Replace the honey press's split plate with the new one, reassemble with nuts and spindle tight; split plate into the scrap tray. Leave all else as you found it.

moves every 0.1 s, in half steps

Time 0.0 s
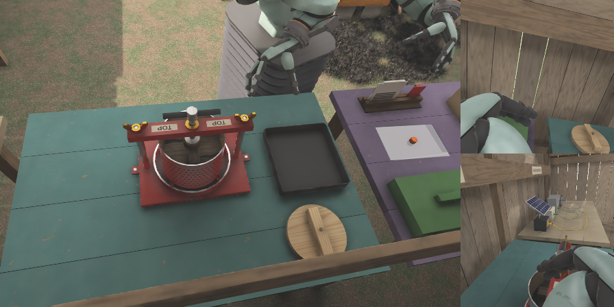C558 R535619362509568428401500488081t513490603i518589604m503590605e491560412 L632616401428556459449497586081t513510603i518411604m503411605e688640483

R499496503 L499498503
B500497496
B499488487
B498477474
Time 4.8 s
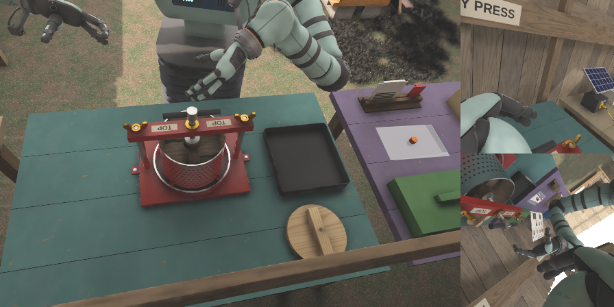C558 R436598366538495408592511538081t513490603i518589604m503590605e360604460 L492616366417556508507497600081t513510603i518411604m503411605e585640402

R490448405548540386500e509576435
R492486404563536396500
R508524408574530408500
R533554420582524422500e537552415
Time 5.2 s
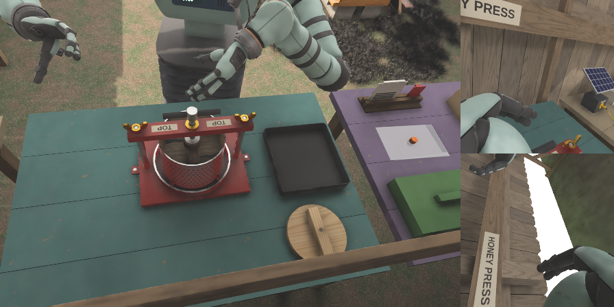C558 R435599344518524405575434497081t513490603i518589604m503590605e364617444 L492616366417556507507497600081t513510603i518411604m503411605e585640402

R558578435590518436500e545542413
R577590457593514453500e549524415
R577576478588514469500e550498421
R555548492579516485500e544472432
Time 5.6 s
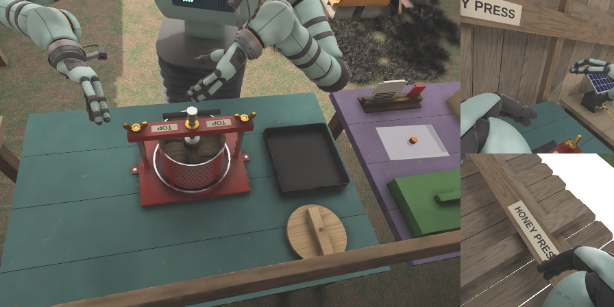C558 R450619336523574436549435442081t513490603i518589604m503590605e374622426 L492616366417556507507497600081t513510603i518411604m503411605e585640402

R530514504568516499500e536450445
R511492515558516506500e530440456
R499478523552516510500e524436468
R496472530545514511500e521438477
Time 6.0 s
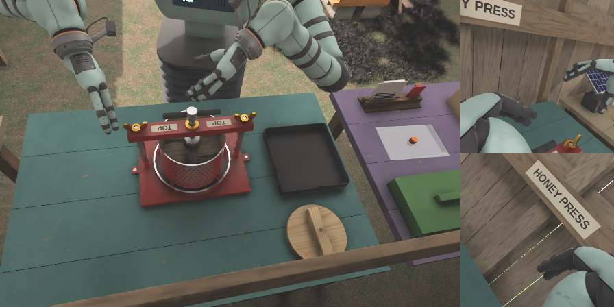C558 R452618340514595471542468415081t513490603i518589604m503590605e380610417 L492616366417556508507497600081t513510603i518411604m503411605e585640402

R496466534537510513500e520444482
R496468534532506512500e521452484
R498468533527504512500e518460487
R496470530522502511500
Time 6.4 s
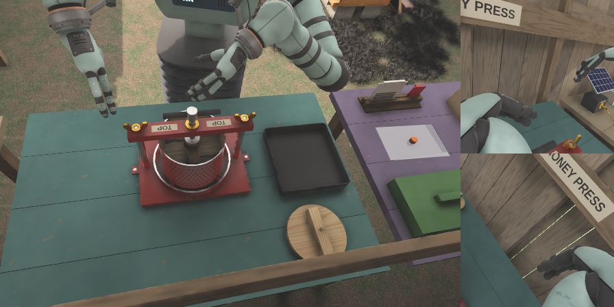C558 R450612348504600493540492409081t513490603i518589604m503590605e384599414 L492616366417556508507497600081t513510603i518411604m503411605e585640402

R498476524516502507500
R497482520510502506500
R499486514507500505500
hold
